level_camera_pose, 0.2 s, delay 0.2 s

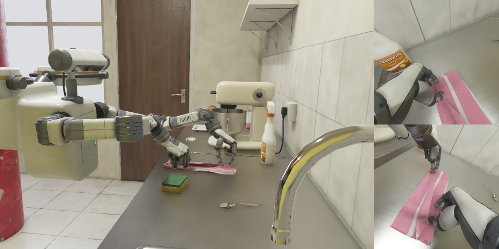R -22 407 1189, 5 97 25, 98 1 -22, 14, tips 15 26 124, 16 67 125, 7 43 74, -10 40 66, -21 39 59. L 166 391 1216, -11 92 -37, -97 -1 24, 12, tips 15 -28 124, 16 -66 125, 6 -43 73, -10 -41 65, -21 -39 59. Camera 1333, 0 19 98, 100 -2 0
R494602547505597525598501478014t500500500i500500500m500500500r500500500l500500500 L542598554489592463403499524012t500500500i500500500m500500500r500500500l500500500

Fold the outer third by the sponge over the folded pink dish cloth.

R494602547505597525598501478024t499494501i499507501 L529597549488590458403499524017t500503500i500497500m500500501
